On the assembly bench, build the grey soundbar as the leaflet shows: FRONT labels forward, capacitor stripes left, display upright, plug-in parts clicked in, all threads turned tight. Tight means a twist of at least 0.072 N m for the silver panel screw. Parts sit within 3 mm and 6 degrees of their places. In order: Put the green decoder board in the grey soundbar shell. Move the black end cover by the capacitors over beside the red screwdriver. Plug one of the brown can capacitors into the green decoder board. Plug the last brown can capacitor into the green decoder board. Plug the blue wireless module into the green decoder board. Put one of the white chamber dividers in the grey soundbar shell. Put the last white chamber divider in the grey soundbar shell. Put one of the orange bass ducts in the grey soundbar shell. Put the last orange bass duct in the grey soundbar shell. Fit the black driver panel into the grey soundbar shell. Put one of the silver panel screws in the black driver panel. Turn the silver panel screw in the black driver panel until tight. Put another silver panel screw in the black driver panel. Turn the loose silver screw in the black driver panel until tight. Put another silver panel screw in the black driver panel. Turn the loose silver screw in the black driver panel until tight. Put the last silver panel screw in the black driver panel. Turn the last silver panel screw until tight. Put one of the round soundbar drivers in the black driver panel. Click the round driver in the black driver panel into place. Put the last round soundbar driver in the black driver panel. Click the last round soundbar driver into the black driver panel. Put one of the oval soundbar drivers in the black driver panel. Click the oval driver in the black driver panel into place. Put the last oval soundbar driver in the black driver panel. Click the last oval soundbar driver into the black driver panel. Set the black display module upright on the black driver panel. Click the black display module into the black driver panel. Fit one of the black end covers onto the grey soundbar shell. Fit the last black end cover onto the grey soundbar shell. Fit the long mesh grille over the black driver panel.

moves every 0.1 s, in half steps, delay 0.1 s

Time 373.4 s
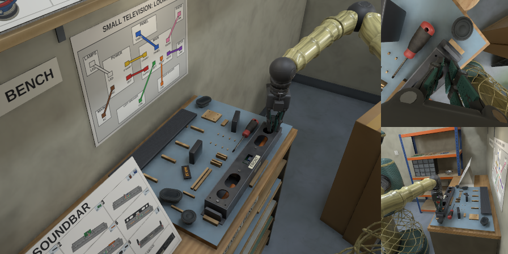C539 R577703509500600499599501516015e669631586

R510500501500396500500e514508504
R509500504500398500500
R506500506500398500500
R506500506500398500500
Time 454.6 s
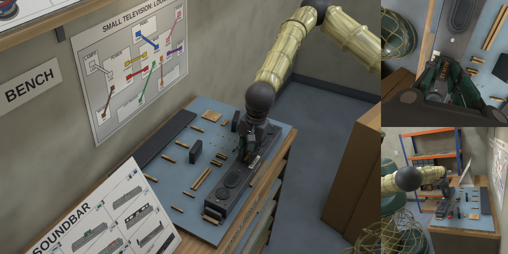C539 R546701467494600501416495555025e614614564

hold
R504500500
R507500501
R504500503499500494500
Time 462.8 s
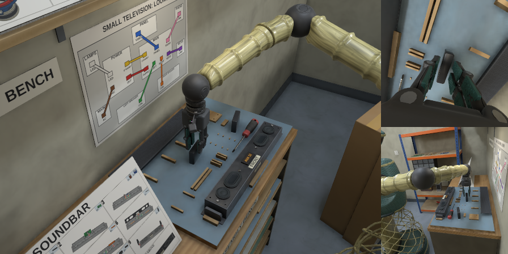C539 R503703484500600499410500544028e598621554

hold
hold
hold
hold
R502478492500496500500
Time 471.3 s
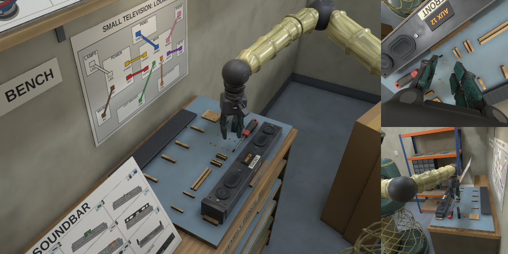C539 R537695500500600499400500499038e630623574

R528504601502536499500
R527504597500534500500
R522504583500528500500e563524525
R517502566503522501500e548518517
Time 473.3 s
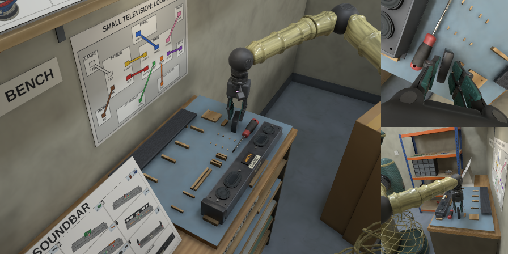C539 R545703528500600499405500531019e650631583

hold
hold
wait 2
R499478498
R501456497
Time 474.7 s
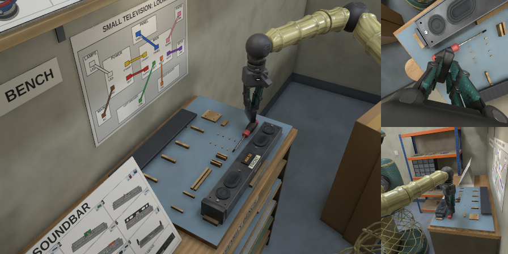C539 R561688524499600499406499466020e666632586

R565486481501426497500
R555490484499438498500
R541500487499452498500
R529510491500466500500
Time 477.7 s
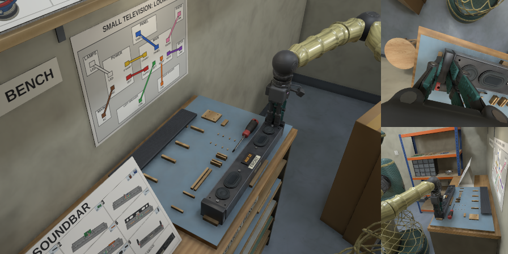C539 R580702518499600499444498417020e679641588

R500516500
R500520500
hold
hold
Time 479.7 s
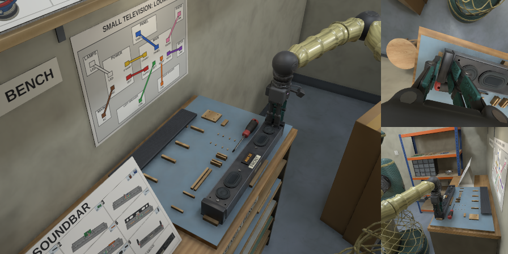C539 R580700518499600499443499418027e679640587

R465466503500518500500
R439480506500528500509e447478495
R415494507500538500500e427476492
R403502510500546500507e415474487
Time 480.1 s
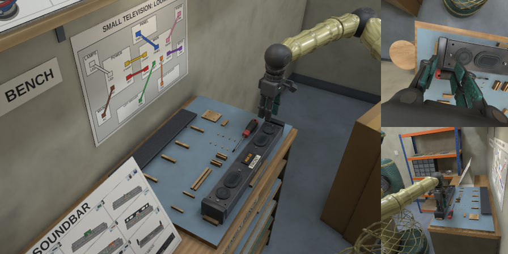C539 R568696520499600499428499430039e668635586

R399504511502550499500
R398504510500550500507
R397504511501550502500
R396504513501550502506
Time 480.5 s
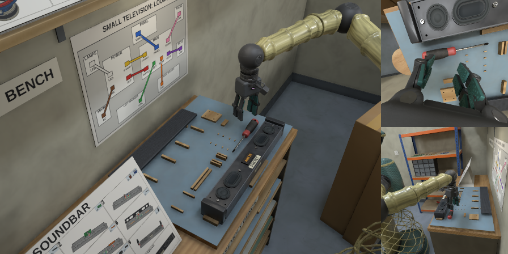C539 R546697522500600499408500461053e650629582

R398506512501548502500e419486473
R398508510501548502507e421494472
R397510511501550502500
R397510512501550502507
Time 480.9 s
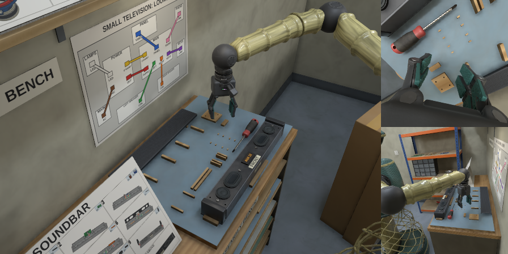C539 R524699525500600499400500497067e632627576

R399510511503550501500
R399510511503550501506
R401512510501546502500
R410510510501542502503
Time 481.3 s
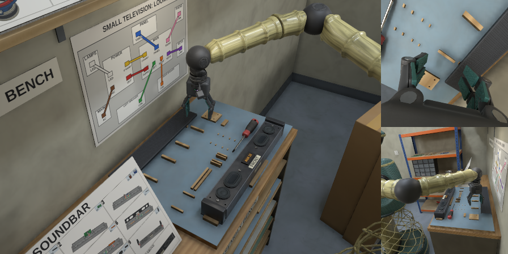C539 R502701528501600499405501532080e614625567

R427508508501536502500
R444506505501528502500
R463504504502518504500
R479502503502510504500
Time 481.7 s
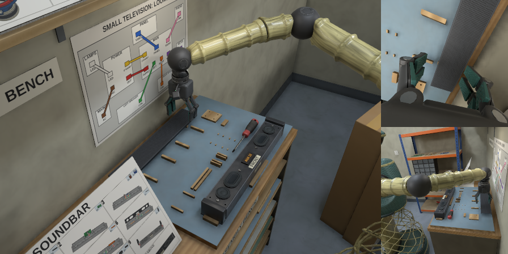C539 R489703529501600499414501552084e604626560

R490500503501506502500
hold
R499500498
hold
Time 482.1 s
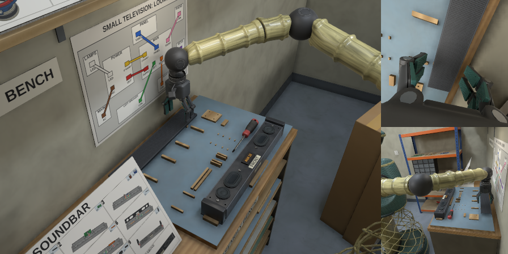C539 R488703530500600499416500554084e603626559

hold
hold
hold
R485504481
R471510459
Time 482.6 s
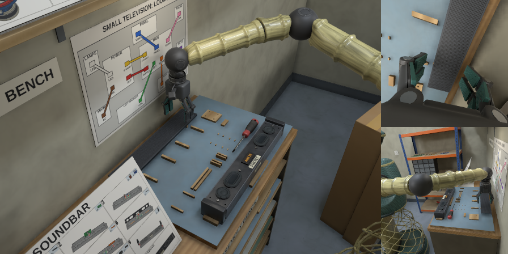C539 R487703529500600499416500554084e602626558

R461516444e454514466
R458514443
R460516442
R457516441
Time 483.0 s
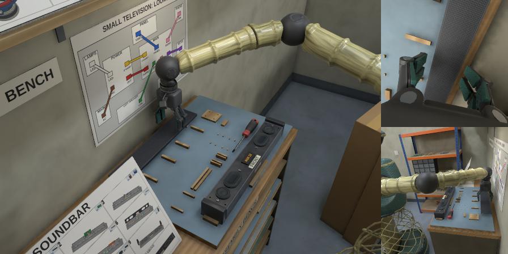C539 R477707515500600499416501554084e592628550

R456516440
R460516442
R467516452
R474516464
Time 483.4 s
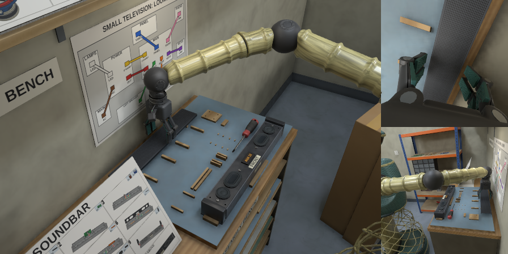C539 R469710505500600499416501554084e582631540

R486518478
R496520493
R500512500
R500504500
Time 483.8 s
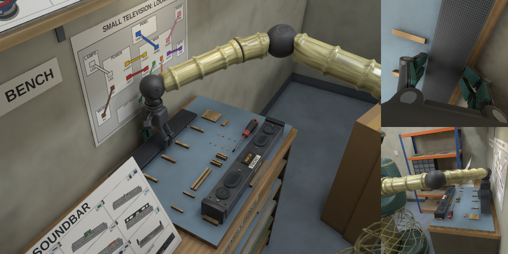C539 R468714503500600499416500554084e580633538

hold
R501498497500500500483
hold
hold
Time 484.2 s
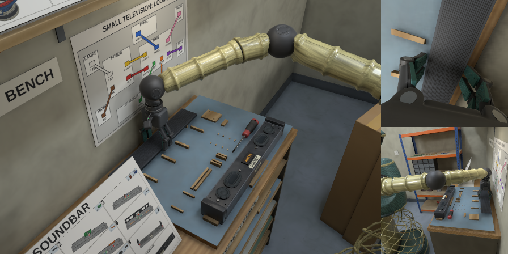C539 R467714502500600499416500554076e580633538

hold
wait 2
R505480497
R515462494
R542458484
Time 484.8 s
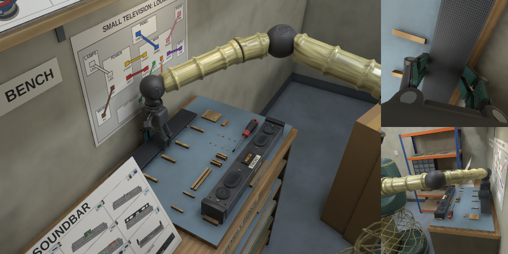C539 R468712502500600499416500554075e581630539

R567468473
R583472469500502500500
R590476465
R595480462
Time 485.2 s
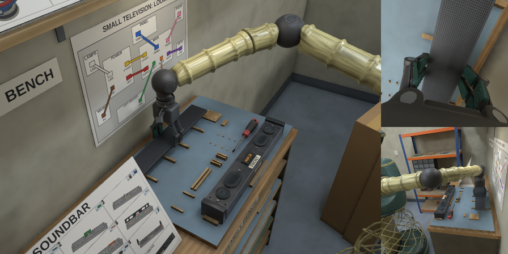C539 R485704495498600500416499555075e591623548

R594482460
R594484463500500496500e543486533
R594484463e542488532
R594486463e541488530
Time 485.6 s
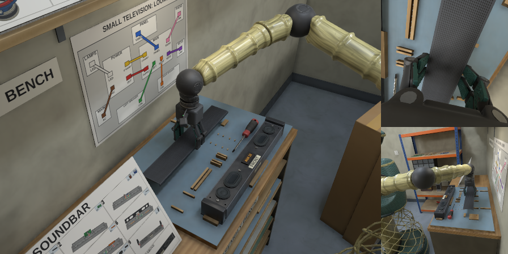C539 R502701488499600500416499555075e601620556

R595486462
R594490463
R590490465
R579492469
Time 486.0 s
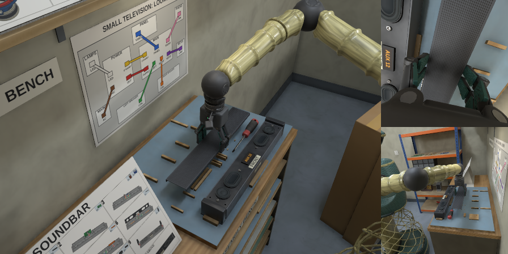C539 R522699480499600500416499555075e610616561

R564494475
R541496483
R524498489
R511498494
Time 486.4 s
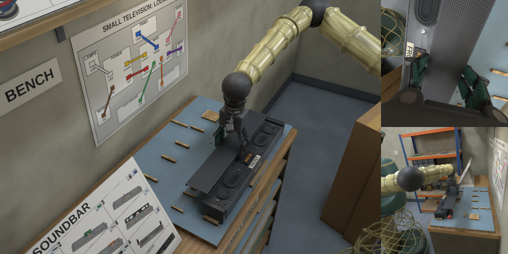C539 R535698475500600499416500555075e613615563

R505498497500502500500
hold
hold
hold
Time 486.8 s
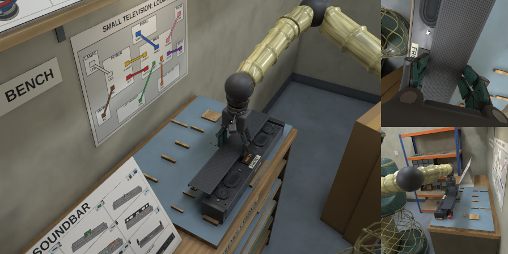C539 R535697475500600499417500555075e613615563

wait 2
R520500487e502506504
R539502476
R550504471500498500500
R550506471
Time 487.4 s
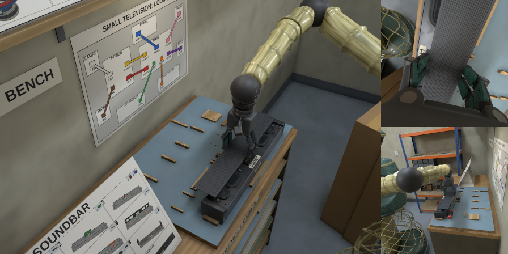C539 R542698471499600499417500555075e614615564

R536512478
R519520490
R507522496
R501518497
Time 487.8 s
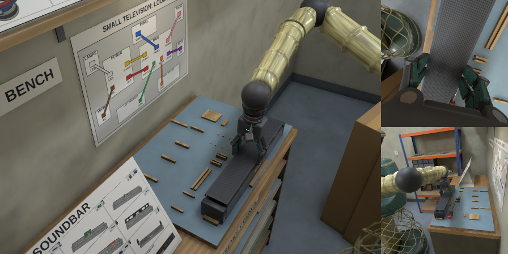C539 R547702468500600499416500555075e614616564

R499510498
hold
hold
hold
R500506500
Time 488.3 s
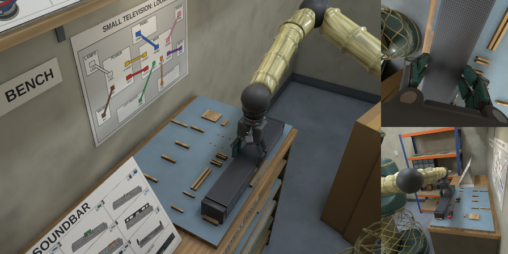C539 R547703468500600499416500555075e614616564

R502510499
R500516500
R500520500
R500524500
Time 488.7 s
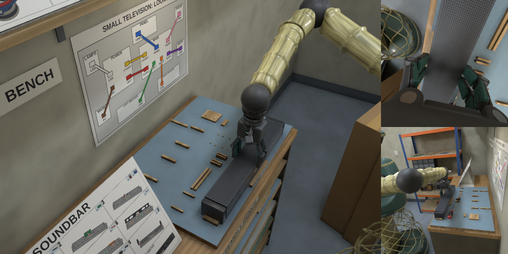C539 R547703468500600499416500555076e614617564

R500524500502500499500
R501516502
R501506502
R501498502
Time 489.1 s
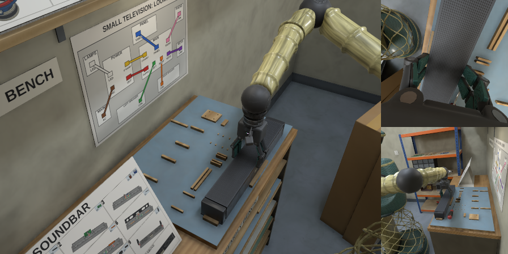C539 R547704468499600499416500555075e614616564

R501492502
R500490500
hold
hold
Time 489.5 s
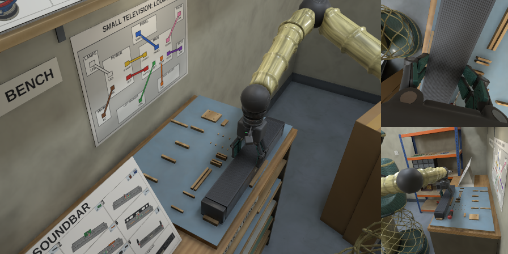C539 R547703468500600499416501555075e614616564

hold
R502496499
R502500499502500499510
hold
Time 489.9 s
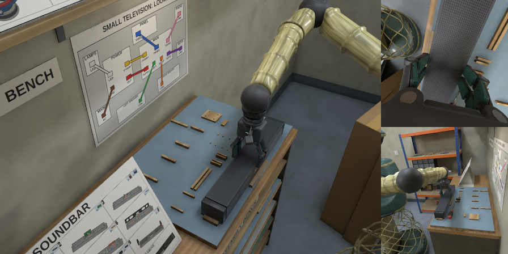C539 R547703468500600499416500555079e614616564

R500498500
R500502500
R500500500e502506504
R502480499e506498503
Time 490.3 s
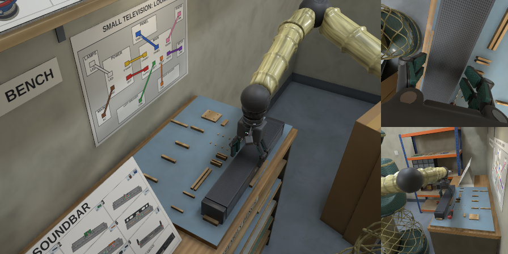C539 R547703468500600499416501555086e614616564

R502458499e510486501
R501444502
R503438505
R508426511
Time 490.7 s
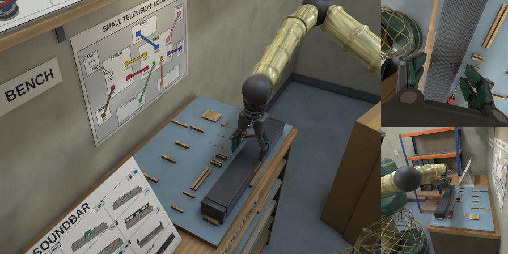C539 R548693469500600500416500555086e617612564

R514414517
R516406521
R515406524e542476514
R514418522e533484510
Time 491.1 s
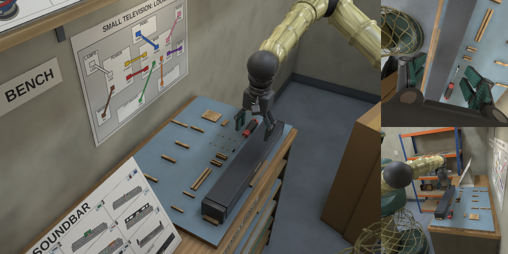C539 R551673473500600499416500555086e626606567

R512434518
R508456511
R505474504
R501490502
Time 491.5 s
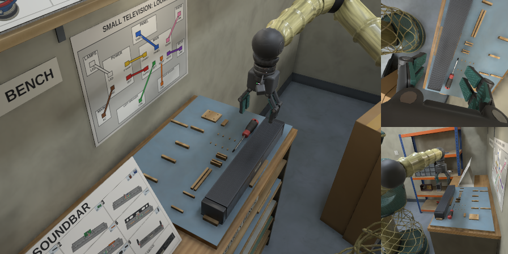C539 R553662476500600499416500555086e630604568

R500496500
R500498500
hold
hold
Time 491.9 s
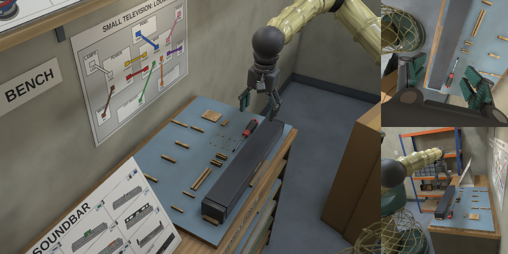C539 R553662476500600500416500555086e630603568

hold
hold
hold
hold
